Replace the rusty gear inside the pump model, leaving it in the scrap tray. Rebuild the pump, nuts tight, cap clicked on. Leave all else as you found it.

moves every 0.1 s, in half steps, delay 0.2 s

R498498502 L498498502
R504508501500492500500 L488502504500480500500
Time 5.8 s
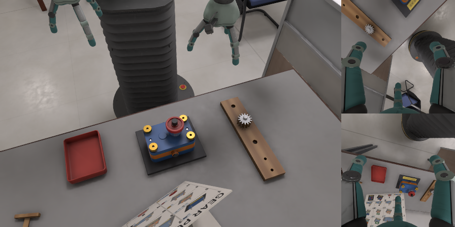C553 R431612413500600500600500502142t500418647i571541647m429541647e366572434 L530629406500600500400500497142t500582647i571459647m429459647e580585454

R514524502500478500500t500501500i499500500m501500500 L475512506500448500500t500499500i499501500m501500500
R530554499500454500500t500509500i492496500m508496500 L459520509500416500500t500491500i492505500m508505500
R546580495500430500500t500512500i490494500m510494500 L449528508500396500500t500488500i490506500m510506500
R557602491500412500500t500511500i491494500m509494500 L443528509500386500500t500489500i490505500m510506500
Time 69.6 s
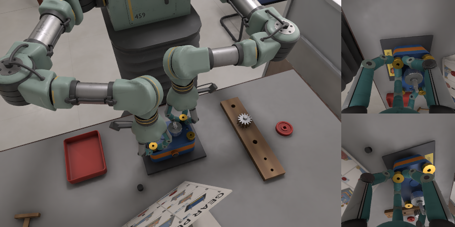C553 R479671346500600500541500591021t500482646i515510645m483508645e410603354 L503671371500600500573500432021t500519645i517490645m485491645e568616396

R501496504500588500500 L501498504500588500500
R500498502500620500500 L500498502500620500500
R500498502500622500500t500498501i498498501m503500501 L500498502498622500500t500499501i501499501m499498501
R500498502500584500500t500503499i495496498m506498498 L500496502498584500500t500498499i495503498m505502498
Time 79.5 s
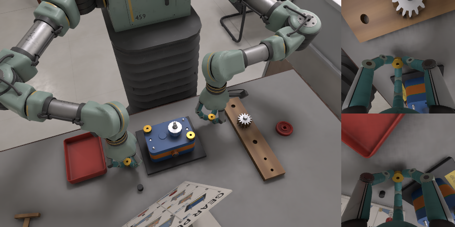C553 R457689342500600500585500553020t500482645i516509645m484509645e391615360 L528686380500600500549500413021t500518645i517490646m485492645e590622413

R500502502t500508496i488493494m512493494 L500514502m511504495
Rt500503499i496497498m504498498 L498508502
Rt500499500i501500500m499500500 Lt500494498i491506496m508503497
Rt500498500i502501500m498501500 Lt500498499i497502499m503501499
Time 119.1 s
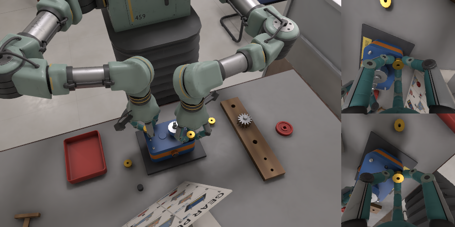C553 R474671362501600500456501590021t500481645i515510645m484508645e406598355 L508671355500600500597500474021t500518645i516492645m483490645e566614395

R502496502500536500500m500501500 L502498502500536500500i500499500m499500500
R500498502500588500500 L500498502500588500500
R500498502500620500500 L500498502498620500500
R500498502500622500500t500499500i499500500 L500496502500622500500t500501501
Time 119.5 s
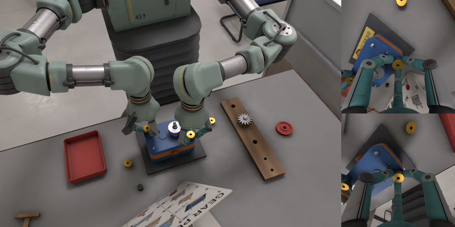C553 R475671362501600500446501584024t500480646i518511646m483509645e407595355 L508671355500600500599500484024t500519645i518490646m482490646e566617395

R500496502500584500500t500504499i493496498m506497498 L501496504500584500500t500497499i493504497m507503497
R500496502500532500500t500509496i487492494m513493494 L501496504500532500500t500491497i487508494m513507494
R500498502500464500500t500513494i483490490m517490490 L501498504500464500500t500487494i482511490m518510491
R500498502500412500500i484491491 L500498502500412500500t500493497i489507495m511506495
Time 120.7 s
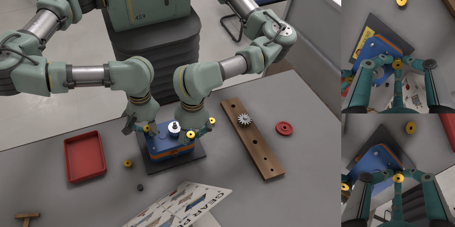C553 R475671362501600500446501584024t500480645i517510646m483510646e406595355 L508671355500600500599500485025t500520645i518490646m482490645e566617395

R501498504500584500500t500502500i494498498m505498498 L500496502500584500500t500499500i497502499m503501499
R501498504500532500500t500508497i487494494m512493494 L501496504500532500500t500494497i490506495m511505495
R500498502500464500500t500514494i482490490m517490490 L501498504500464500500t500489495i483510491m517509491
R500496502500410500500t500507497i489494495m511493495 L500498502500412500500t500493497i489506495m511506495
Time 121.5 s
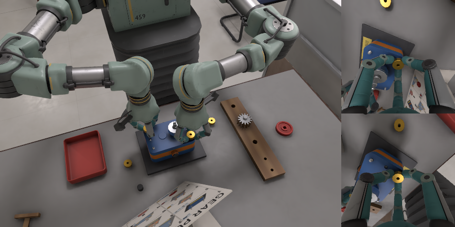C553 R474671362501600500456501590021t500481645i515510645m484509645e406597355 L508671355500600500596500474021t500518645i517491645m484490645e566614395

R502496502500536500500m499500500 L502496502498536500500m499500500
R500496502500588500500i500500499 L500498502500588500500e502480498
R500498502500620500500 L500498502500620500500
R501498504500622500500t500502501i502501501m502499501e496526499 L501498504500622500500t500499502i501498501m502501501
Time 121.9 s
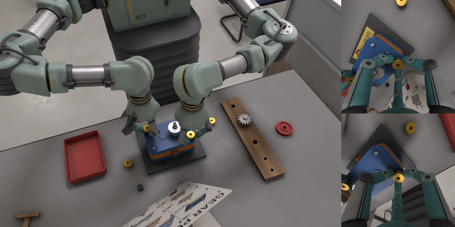C553 R475671362501600500446500584024t500480645i518510646m482510646e406595355 L508671355500600500599500484025t500519645i518490646m482490646e566616395

R501498504500584500500t500503499i495497498m505498498 L501496504498584500500t500499500i497501499m503501499
R501496504500532500500t500508497i488493495m512493494 L501496504498532500500t500494497i490505495m511505495
R501498504500464502500t500510495i485491493m515491492 L501498504500464500500t500488494i483510491m518509490
R500498502500412500500t500508496i490494495m510493494 L500498502500410500500t500493496i489506495m512506494
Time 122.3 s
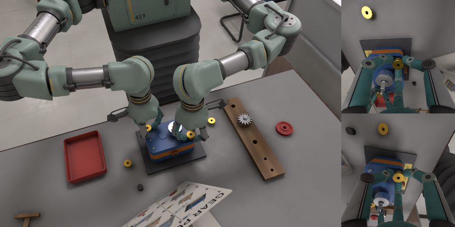C553 R475671362501600500508500600023t500481646i517510645m484510646e406599355 L508671355500600499569500428024t500519646i518490646m482490646e567610395

R500498502498380500500 L500496502500380500500i491505496e494542503
R500496502500378500500t500506497i493495497m508496496 L502496502500378500500t500495498i493504497m508505496
R500496502500416500500t500502499i498498499m503498499 L502496502500416500500t500498500i497501499m503502499
R502496502500468500500t500499500i501500500m500501500 L502496502500468500500t500501500i500499500m499500500
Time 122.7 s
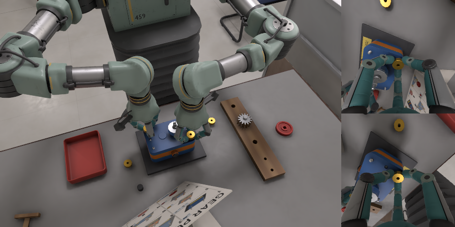C553 R474671362501600500456500590021t500482645i515510645m484509645e406597355 L508671355500600499596500474021t500518645i516492645m484490645e566614395

R502498502500536500500t500498500i502500500m499501500 L502496502500536500500i500499500m499500500
R500498502500588500500 L501498504500588500500
R500498502500620500500 L502498502500620500500
R500498502500622500500t500502501i502501501m502499501 L500498502500622500500t500499502i502499501m502502501
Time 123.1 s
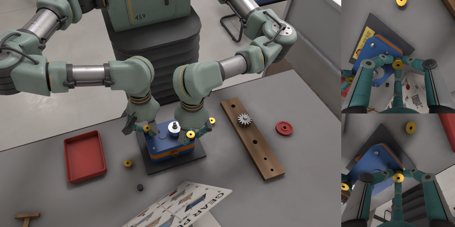C553 R475671362500600500446500584025t500480645i518511646m483510646e407595355 L508671355500600500599500484025t500519645i518490646m482489646e566617395

R501498504500584500500t500501500i497499499m503499499 L500496502500584500500t500498499i495503498m505503498
R501498504498532500500t500506497i490494495m510494495 L501496504500532500500t500492497i488507495m513507494
R501496504498464500500t500511494i483490491m516490490 L501498506500464500500t500490495i485509492m516508491
R500496502500412500500t500507496i490494495m511493494 L501496504498412500500t500494497i489506495m513505494
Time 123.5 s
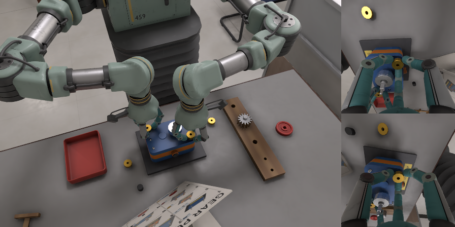C553 R474671362501600500508500600024t500480646i518510646m484510646e405600355 L508671355500600500569500428023t500518646i517490646m482491646e566611395

R502494502500380500500t500507497 L501496504498380500500m512505494
R502494502500378500500i491493496 L501496504500378500500t500492496i488506493m513506493
R502496502498416500500t500509496i489492494m513493493e510470500 L501496504500414500500t500491496i485507492m515507492
R502496502500460500500t500510496i487491493m515492492 Lt500489495i483508491m516508491
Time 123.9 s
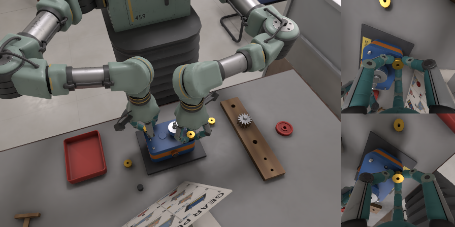C553 R474671362501600500456500590021t500481645i516510645m484509645e406597355 L508671355500600499596499474021t500518645i517491645m483492646e566614395

Rt500511495i486490492m515491491 Lt500492496i486506493m513507493
R502496502500498500500 Lt500494497i489504495m511505495
hold
Lm511505495
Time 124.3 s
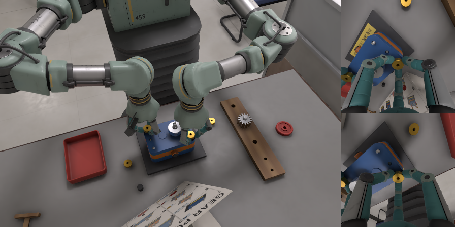C553 R474671362500600501433500575020t500482645i516510645m485509645e407593355 L508671355501600500600499501020t500518645i516491645m483492645e566616395

hold
R502494502t500505498i493495496m508495496 Lt500497499i494502498m506503498
R500492502t500499500i499500500m501500500 L503494504t500501500i500501500m501500500
R502492502500526500500i501500500m499501500 L503494504500524500500t500502500i501499500m499499500
R500494502500570500500 L502496502500568500500
R500498502500610500500 L500498502500608500500
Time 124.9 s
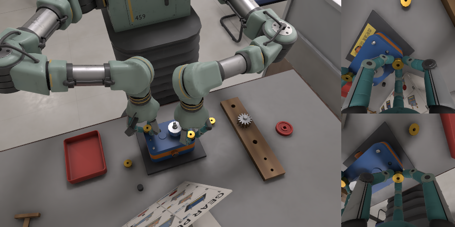C553 R474671362500600500433500575023t500481645i516511645m484510646e407593355 L508671355501600500600499500023t500519645i517491646m482491646e566616395

R501500504500626500500 L500498502500626502500e502476498
R501500504500604500500t500500501i498499500m502498500 L500498502500604502500t500503501i501500500m501499500
R501498504500560500500t500506498i490495496m509494496 L500498502500560500500t500497499i494504498m508503497
R501496504498498500500t500511495i483492492m515490492 L501496504500498500500t500491497i487507494m515507493
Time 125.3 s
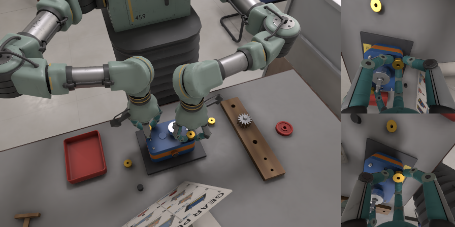C553 R474671362501600500493500600024t500480645i518510645m483511645e406597355 L508671355500600500579500439025t500520645i518490646m481491646e566612395

R500496502498436500500t500508497i489494495m510493495 L501496504500436500500t500487494i483510491m519509490
R502494502498392500500i490495495 L503494504500392500500t500491496i487507493m515507492
R502492502500374500500t500507497i491494495 L503492504500372500500t500493497i488505494m512506494
R502492502500394500500t500508496i489492494m512493494 L503490504500394500500t500492497i486506493m514507493
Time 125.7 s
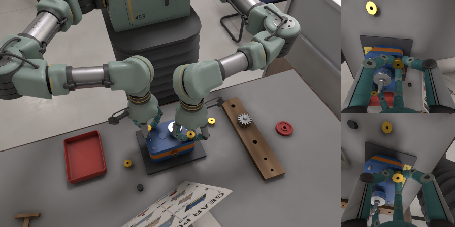C553 R474671362501600500485500599021t500481645i515510645m485509645e406598355 L508671355500600500584500446020t500518644i516492645m484492645e566612395

R502492502500438500500t500510495i488491493m514492492 L501490504498438500500t500491496i484507492m516508492
Rt500511495i486490492m516491491 Lt500490495i483508491m517509490
L501492504
Rt500511495
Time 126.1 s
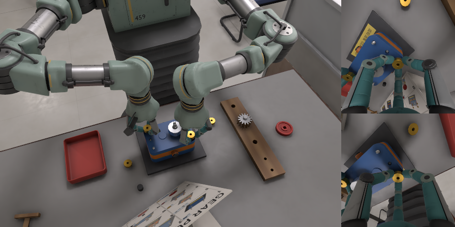C553 R474671362501600500433500575020t500482645i515510645m485510645e407594355 L508670355500600500600500501020t500518645i516491645m484492646e566616395

Rm515490491
Rt500505497i493495496m508495496 Lt500495498i491504496m509504496
R502494502t500499500i499500500m501500500 L503494504t500500501i499500500m501500500
R502496502498526500500t500498500i501501500m499501500 L503496504500526500500t500502500i501499500m499499500
R500498502500570500500 L503498504500570500500
R501500504500608500500 L500500502500608500500m500500499
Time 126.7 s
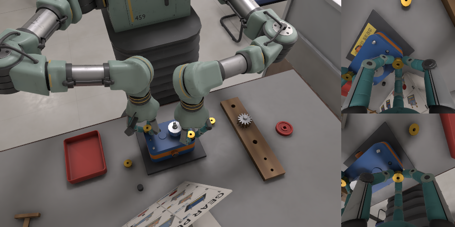C553 R474670362501600500433500574022t500481645i516511646m485510646e407594355 L508670355500600499600500501022t500519645i517491646m483491646e566616395

R500500502500628500500 L500500502500626500500t500499499
R500500502500606500500t500497502i502500501m498499501 L500500502500604500500t500499502i502499501m500498501
R501498504500562500500t500503500i494496498m505495498 L501498504500560500500t500502501i499501500m502500500
R501498504500496500500t500509496i487491493m512491493 L501498504500496500500t500496498i492505496m510504496
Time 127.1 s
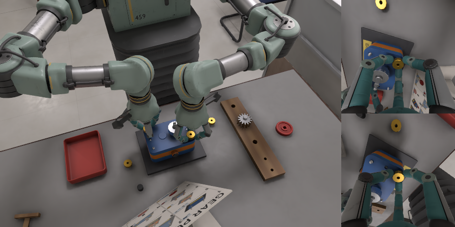C553 R475670362501600500483501599025t500479645i518511646m484511646e406598355 L508671355500600499585500447025t500520645i518490646m481491646e567612395

R501496504500434500500t500514493i482489490m517489490 L501496504500434500500t500489495i483510492m518509491e496524501
R500494502500392500500m516491491 L500494502500392500500t500493498i490505496m511506495
R502490502498374500500t500511495 L502492502500374500500t500493498i489505496m512507495
R502490502498394500500i486490492 L503492504500396500500t500492497i487506494m513508494
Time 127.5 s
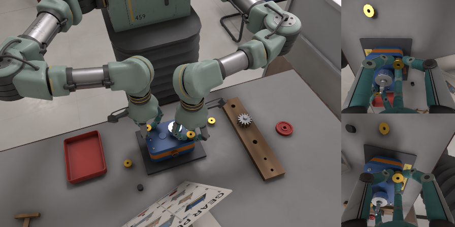C553 R474671362501600500494500600020t500481645i515510645m484508645e405599355 L508671355500600500579500439021t500519645i516492645m483490646e567611395

R502490502500438500500 L503492504500438500500t500490495i484507492m515510492
R502490502500478500500 Lt500489494i482508490m516511490
Lt500488494m517511489
Lt500489495i482509490
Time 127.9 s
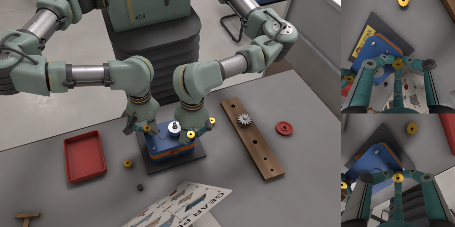C553 R474671362500600500434500575020t500481645i515510645m485509645e406594355 L508670355500600500600500499021t500518645i516492646m484490646e566616395

hold
R502492502t500505498i492495496m508496496 L501494504t500494498i490505496m509506496
R502494502t500501500i499500500m501500500 L501496504t500500499i499500500m500500501
R502496502500526500500t500499500i501501500m499501500 L501498504498526500500t500501500i501499500m499499500
R502498502500570500500e498514498 L502500502498570500500t500502499i502499499m498499499
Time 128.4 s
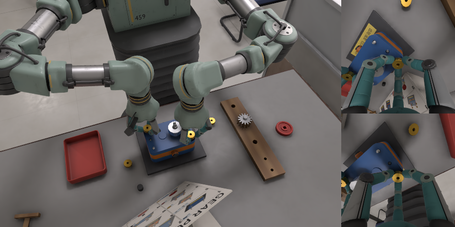C553 R474671362500600500433500574021t500481645i515510645m484509645e407594355 L508670355500600500600500501021t500518646i516491646m483491646e566616395

R501500504500608500500 L502500502500608500500t500501500
R500500502500626500500 L500500502500626500500i501500500
R499500504500604500500t500498501i500499500m499500500 L500498502500604500500t500499502i501499501m500499501e502478498
R501498504500560500500t500504499i493495497m506496498 L501498504500560500500t500498501i502499501m499499501
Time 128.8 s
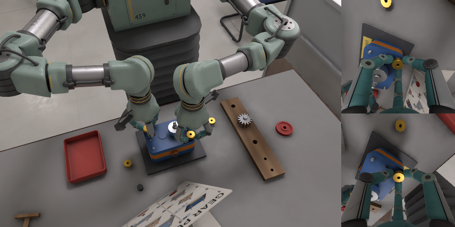C553 R475670362501600500473500596024t500480645i518511646m483510646e406596355 L508670355500600500590500456026t500520645i518490646m481490646e566613395

R501498504500498500500t500509496i486491493m513492493 L501496504500496500500t500497499i494503498m507504498
R502494502500436500500t500511495i485491492m514491492 L501494504500436500500t500490495i485508493m516509492
R500494502498392500500m513492493e510466500 L500494502500392500500t500488494i483510491m518510491
R502490502498372500500 L501494504500374500500t500491496i489506495m512507494
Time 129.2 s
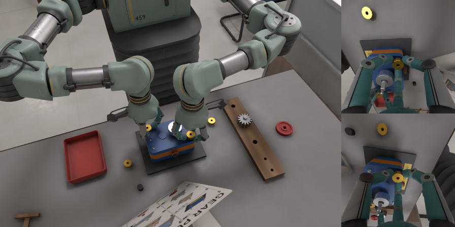C553 R474671362501600500502500600021t500481645i516510645m485509645e405600355 L508670355500600500574500433023t500519646i517491646m482490646e567610395

R502490502498394500500t500511495i485490491m515492492 L501492504500394500500t500491496i488505494m512508494
R502490502500438500500 L501492504500438500500t500489495i485506493m513509492
Rm515491491 Lt500488494i483507491m515511491
Lt500487494i483508491m516511490
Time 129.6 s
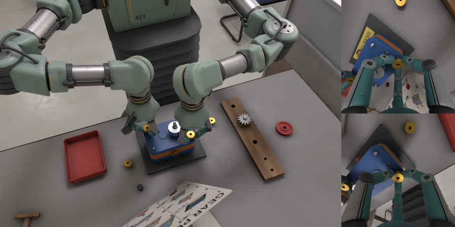C553 R474671362500600500437500577020t500482645i515510645m485509645e407594355 L508670355500600500600500496021t500518646i516492645m484490646e566615395

hold
hold
R502494502t500506498i492494496m508495496 L500494502t500493497i491504496m509506496
R502496502500510500500t500500499i499500500m501500500 L500496502498508500500t500501500i500500501m501500500
R502496502500548500500t500499500i501501500m499501500 L502498502498546500500t500502500i501499500m499499500
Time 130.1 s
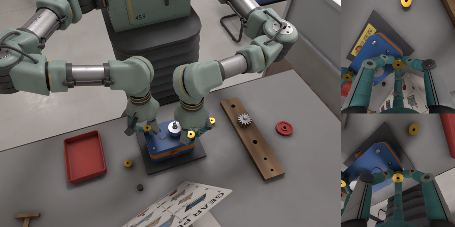C553 R474671362500600500433500574020t500482645i515510645m485509645e407593355 L508670355500600500600500501020t500518646i516492645m484491646e566616395

R500498502500590500500 L503500504500590500500t500502500i501499500m498499500e502488500
R500500502500620500500 L502500502500620500500
R500500502500622500500t500499501i499498500m500498500 L500500502500622500500t500498501i501499501
R501500504500584500500t500505499i491494497m508494497 L500498502500584500500t500498499i496502498m505502498
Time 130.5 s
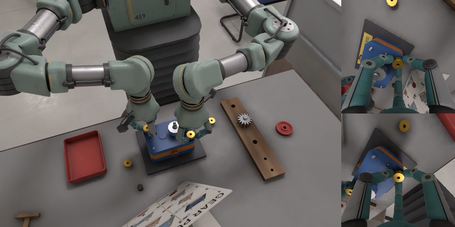C553 R475670362501600500463500593024t500480645i517511646m483511645e406595355 L508670355500600500594500466026t500521646i518490646m481490647e566614395

R501498504500532500500t500510496i484491492m514491493 L501498504500532500500t500493497i489506495m512506495
R501496504498464500500 L501496504500464500500t500488494i482510491m518510491
R500494502498412500500t500507497i488494494m510493495 L501494504500412500500t500489495i486508493m516508492
R502492502498380500500 L501492504500380500500i486507493
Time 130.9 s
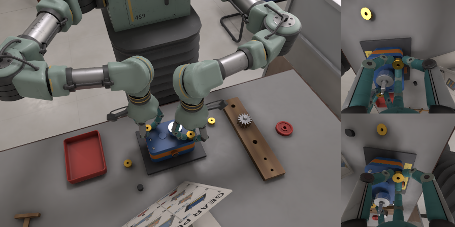C553 R474671362501600500507500600021t500481645i517509646m485509645e405600355 L508671355500600500570500429021t500519645i516491645m483491646e566610395

R502492502500378500500t500508496i487493493m512493493 L503490504500378500500t500492497i489505495m511507495
R500492502500416500500t500510495i486491492m515492492 L501490504500414500500t500491496i486506493m513508493
R500494502500460500500t500511495i484490491m516491491 Lt500489495i485507492m515509492
Ri484491491 L500498502t500487494i483508490m517510490
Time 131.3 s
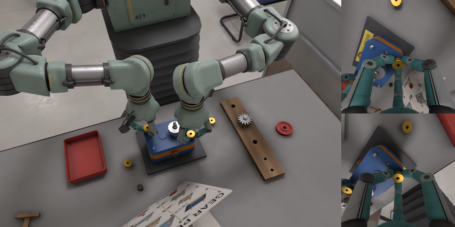C553 R474670362501600500441501580021t500481645i516509645m485509645e406595355 L508670355500600500600500491021t500519645i516492646m484491646e566615395

Lt500492496i489505494m511506494
Lt500492497
R501494504 L500494502
R501482504 L500482502
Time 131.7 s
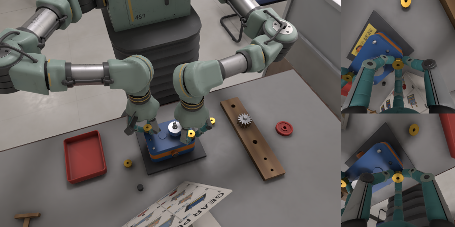C553 R474670362501600500433501575020t500481645i516509645m485509645e406594355 L508670355500600500600500501021t500518645i516492645m484492646e566616395

R501470504 L500470502
R500472502 L501472504
hold
R500494502
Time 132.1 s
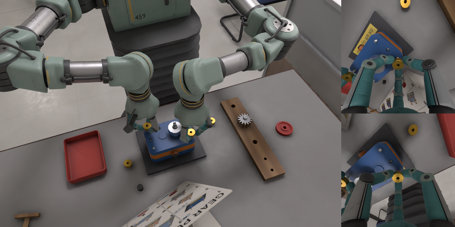C553 R475667362501600500433501575020t500481645i516509645m485509645e406592356 L508667355500600500600500501021t500519646i516491645m484492646e566614395

hold
hold
R480494503500502500500 L500480502
R458494501500508502500 L506464499498502500500
R423510500500514502500 L532468487498516500500
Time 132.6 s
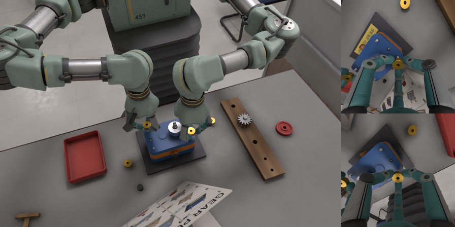C553 R474666362501600500434500575020t500481645i516509645m485509645e406591356 L508666355500600500600500501021t500519646i516491645m484492646e566613395

R403534500500518502500 L564492471500534500500
R403566500500518500500e411540527 L596524454500550500500
R421586501500514500500e435550523 L611550445500558500500t500491496i488507495m513507494
R449590500498510502500 L615568445500558500500t500490495i487508493m514508492
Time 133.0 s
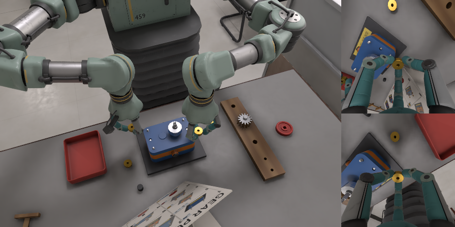C553 R460669362500600500440500580020t500481645i516509645m485509645e394593359 L516662351500600500599500487021t500519646i516491645m484492646e569609396

R474580502 L609576450500556500500t500488494i485509492m516509491
R490556502 L595572458498548500500i483509491m517510491
R496538503 L577566465498542500500t500488494
R500524502 L553560477498528500500
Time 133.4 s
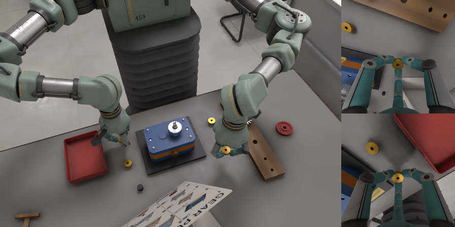C553 R451686361499600500445500584020t500481645i516509645m485509645e385602362 L536675340500600500588500453020t500518645i516492646m484492645e575612399

R501516504t500511494m514490491 L532552487498518500500
R501508504 L513540496
Rt500509496i488493494m511492494 L504528501
R500498502t500503499i496498498m504498498 L500518502
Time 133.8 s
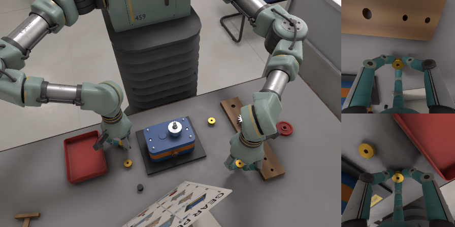C553 R451691361499600500445500584020t500481645i516509645m485509645e386606362 L545687336499600500579501438020t500518645i516492646m484492646e575617400

Rt500499500i501500500m500501500 L501514504
Rt500498500i502501500m498502500
R500494502500502500500t500499500i500501500m500501500 Lt500491496i487507493m513507493
R500480502t500499500i501501500m499501500 L500498502t500497499i496502498m505503498
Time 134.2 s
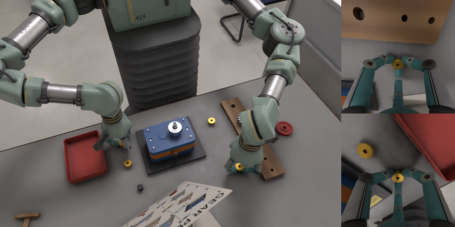C553 R451691361499600500445500584023t500480645i518509646m484510645e386606362 L546691336499600500579500438020t500518645i516492646m484492646e574620400

R502458502t500494500i506504500m494503500 Lt500501500i501500500m499500500
R509424503500502500500t500486501i512507501m487507501 Lt500502500i502499500m498499500
R518396501500506500500i511507501m487507501 L501496504500502500500t500503500i503498500m497498500
R545380501500514500500 L501482504t500504500i504498500m497498500
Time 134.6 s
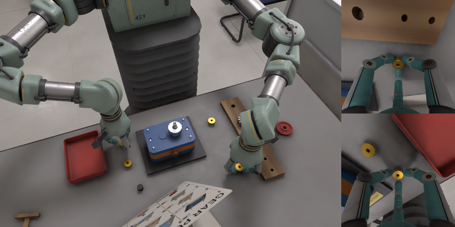C553 R451686361499600500446500584031t500476645i521512646m481512645e385604362 L546691336499600500579500438023t500520646i517491646m483491646e574620400

R575380502500524500500t500497500i504503500e564432479 L501462508t500500501i499500500m502500500
R606392501500534500500 L506438525t500493498i491504497m509504497
R624408500500540500500t500499500 L514426550500502500500t500498501i498500501m502500501
R630430501502542500500 L528424585500504500500t500498499i498501499m503501499
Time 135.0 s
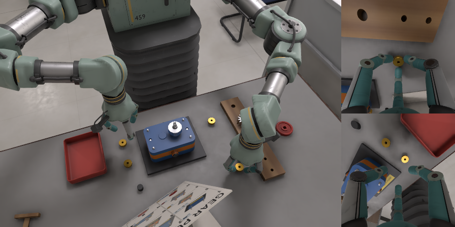C553 R460666361500600500455500589054t500465646i530518647m470518646e390593360 L545687336499600500578500437027t500522646i519490646m482490646e575619400

R626448502500542500500 L534434612500506500500t500494498i493504497m508505497
R609472500500538500500 L536448622500506500500t500498499i498501499m502502499
R591492501500530500500 L531460616t500494498i492504497m507504497e575488577
R567504499500522498500 L527474601502504502500t500504502i505497503m494496503
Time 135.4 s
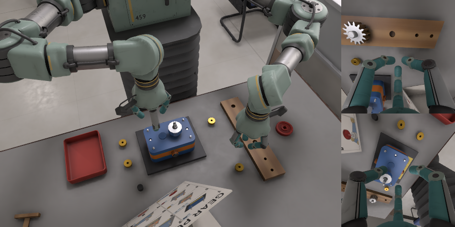C553 R483653360499600500481500598055t500464646i531518646m469518646e412586356 L551674352500600499576499435012t500516644i512493644m489494644e588611409

R547504500500516498500 L522484584502504502500
R524502500 L517490564502504500500
R508500501 L510492547t500502501
L504494526502502500500
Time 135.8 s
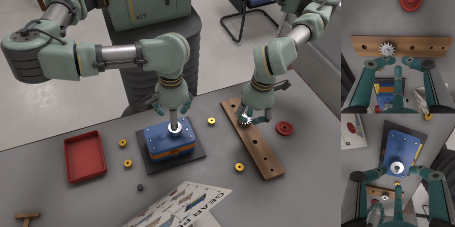C553 R496654360500600500495500600055t500464646i531518646m469518646e426587355 L556670369499600499575500433018t500518646i515492646m485491646e601609423

hold
L498498502
hold
hold
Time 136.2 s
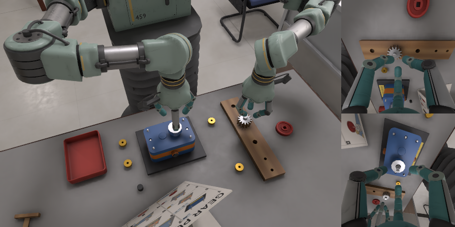C553 R497654360500600500495500600055t500464646i531518646m469518646e427587354 L557669374499600499574500433022t500519646i516491646m484491646e604608427

hold
hold
R496498503 L494496501
hold
R496498501
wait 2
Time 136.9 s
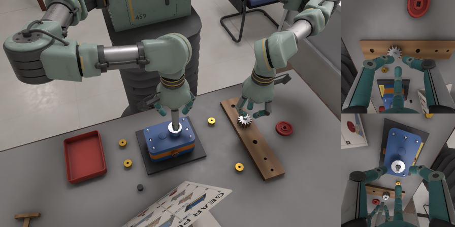C553 R496654360500600500495500600055t500464646i531518646m469518646e427587354 L557669374499600500574500433022t500519647i516491646m484490647e604608427

hold
R498514502
R496530503
R496548503
R496554503
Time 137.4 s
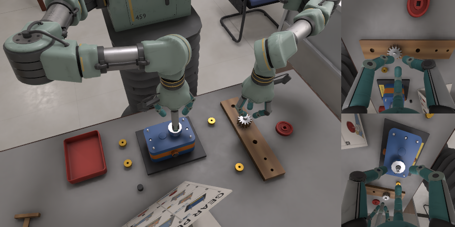C553 R496656360500600500495500600055t500464646i531518646m469518646e427587354 L557669374499600500574500433022t500519647i516491646m484490647e604608427

R496550503
R498538502
R498526502
R498520502t500503500i497498500m503498500
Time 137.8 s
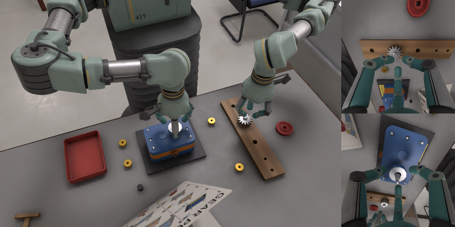C553 R496665360500600500495500600055t500464646i531518646m469518646e427594354 L557669374499600500574500433022t500519647i516491646m484490647e604608427

Rt500511500i490494500m509494500
Rt500511500i490494500m509494500
R498498500t500502499i496498499m503498499
Rt500512495i485491493m515491493
